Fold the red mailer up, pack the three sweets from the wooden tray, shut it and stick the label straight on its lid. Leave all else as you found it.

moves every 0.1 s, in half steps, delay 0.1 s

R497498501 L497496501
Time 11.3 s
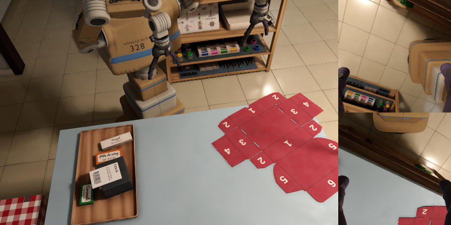C550 R480707486500600500585500552126t500426646i500574647e423632487 L587707535500600500415500447126t500575646i500426647e560637582

hold
L496498502
hold
hold
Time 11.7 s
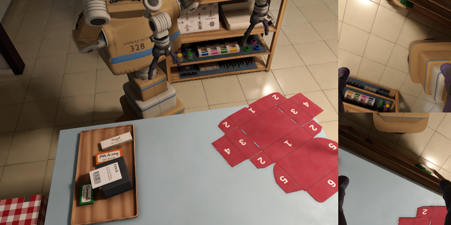C550 R480707486500600500585500552126t500426646i500574647e423632487 L587707535500600500415500447126t500575646i500426647e560637582

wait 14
R496492502 L497492501
R496480502e510496490 L497480501e499484494
R496466502e514488483 L494462501e499468497
R496452502e515478486 L494450501e496456495
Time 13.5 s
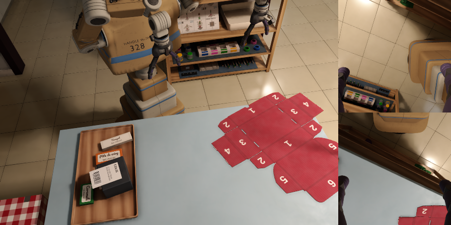C550 R480705486500600500585500552126t500426646i500574647e423632487 L587706535500600500415500447126t500575646i500426647e560636582

R496444502e514472497 L496444502e492454490
R497446501e512466501 L497444501e492454490
R497452501e508462503 L497450501e497458491
R497454501e505460503 L497452501e498458492
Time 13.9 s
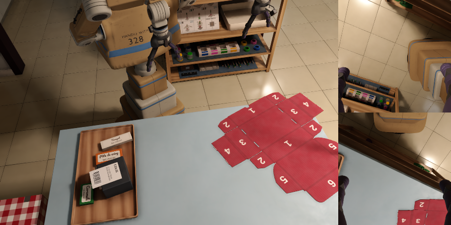C550 R480694486500600500585500553126t500426646i500574647e425625485 L587695535500600500415500447126t500575646i500426647e559626582

R496454502e504458505 L497452501e497458493
R496456502e502458504 L496454502e499460494
R496462499e503462499 L496462502e502464497
R496474499e505470493 L497474501e507470497
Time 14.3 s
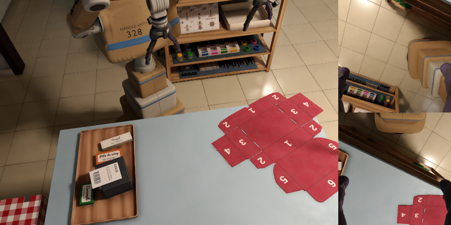C550 R480685486500600500585500552126t500426646i500574647e425616486 L587685535500600500415500447126t500575646i500426647e558616581

R497488501
hold
hold
hold
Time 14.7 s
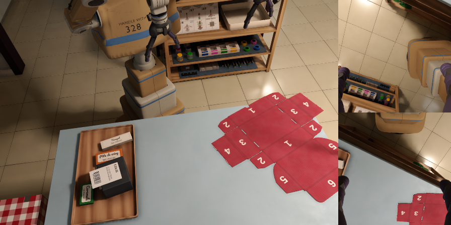C550 R480682486500600500585500553126t500426646i500574647e426612485 L587683535500600500415500447126t500575646i500426647e559612582

hold
R496496502500456500500t500507500i500493500e492480519 L464522492497496501500t500493500i500507500e509506511
R496496502500412500500t500512500i500488500 L434552484495492504500t500488500i500512500e523518523
R494496501500394500500t500511500i500489500 L420564482495490504500t500489500i500511500
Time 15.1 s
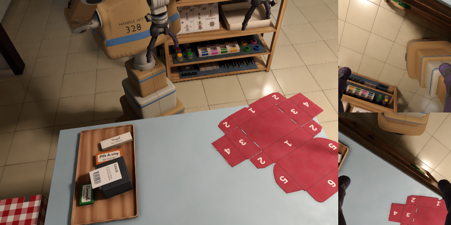C550 R480682486499600500572500569122t500430646i500569647e425610486 L583686533499600499416499446123t500570646i500431647e560613583

R496498499501392498500t500509499i500490499 L419564481495490507500t500491500i500511500
R496498499501394498500t500506500i500489500 L421564480495490507500t500494500i500511500
R497498501500392500500t500505500i500489500e493484522 L421564480494490505500t500495500i500511500
R496498502498392499500t500506500i500488500 L420564482494490505500t500495500i500511500
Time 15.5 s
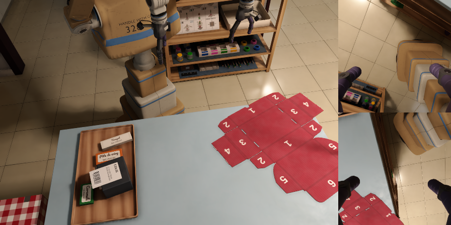C550 R480682486500600501501499600096t500442646i500555647e422607489 L566701529496600497420495440096t500558646i500445647e566619586

R496496502498394499500t500507500i500489497 L420562482493490507500t500493500i500511497
R494496501500394500500t500508500i500489492 L421564480494490508500t500492500i500511493
R497498501500394500500t500508500i500487485 L421564480495490507500t500492500i500512487
R497498501501392498500t500508497i500488487 L420566479494490505500t500492498i500512487
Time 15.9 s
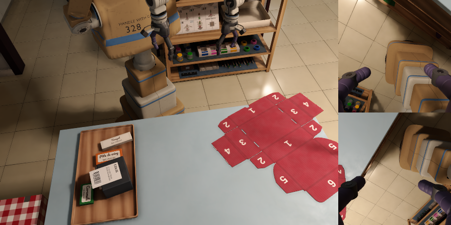C550 R480682486500600500430500571071t500451646i500539641e421603494 L550715525492599493425489435072t500549646i500460642e569626581

R497498501501394498500t500508494i500489492 L421564480494490505500t500492494i500511491
R496496502500392500500t500508491i500490497 L420564482494490505500t500492491i500510496
R494502498500396500500t500511487i500494499e501500503 L426560484495492507500t500491489i500509499
R487530479501424496500t500511490i500495500e496514463 L452536489497494505500t500489489i500506499
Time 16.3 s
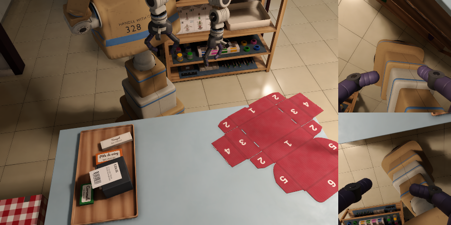C550 R480682486499600500400499500046t500462638i500525631e420601498 L533729520489599489431485430048t500538639i500474631e569633569

R479560456503456492500t500508494i500496500 Lt500491493i500505500
R475574449503470492500t500506498 L496498499t500494497
R472576449503472492500t500505500i500498500e488536436 Lt500495499
R472576449503472492500t500505500e485548422 Lt500495500
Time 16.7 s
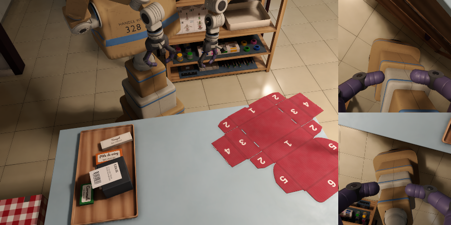C550 R476695477504600502406504466031t500473630i500521631e418605488 L530732519488599488432483429031t500527630i500480631e568636564

R473574448503474492500t500504499i500498499e483560418 Li500501499
R473576448503474492500t500506498i500493497e483564425 Lt500495499i500504498
R475576449503472492500t500500499i500497499e483568433 Lt500497500i500499500
R475574449503472492500t500503499i500493498e481574436 Lt500499499i500503499
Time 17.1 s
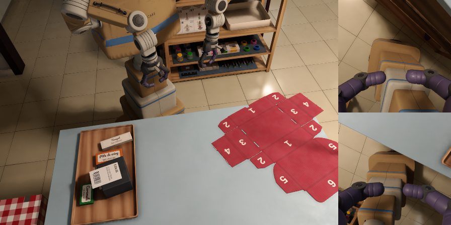C550 R471712466508599507415510448020t500480629i500517629e414616472 L530732519488598488432483429023t500522630i500482630e568636564

R475574449503472492500t500500501i500504502e479578442 Lt500499500i500498501
R473576448503472492500e481578450
R475570451502474494500e484566463 Lt500500501
R483542472501484496500e494538481
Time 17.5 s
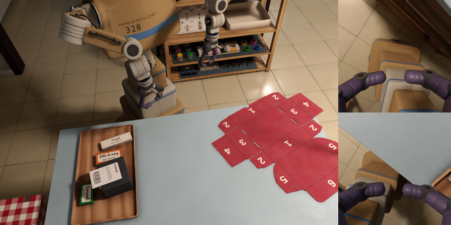C550 R466729454511599512428517432022t500480630i500519630e409632460 L530732519488599488432483429023t500520630i500481630e568636565

Re500518493
R499498502
R501496503498500499500
hold
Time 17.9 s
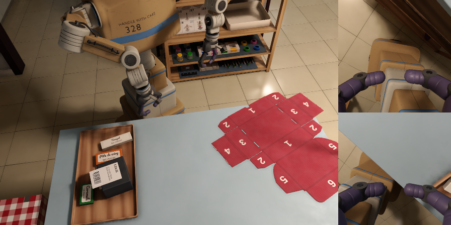C550 R465733452512598513432518429023t500480630i500520631e407638457 L530732519488599488432483429024t500521630i500480631e568636564

L499498502
hold
R498496503
R497494505 L498496503
hold
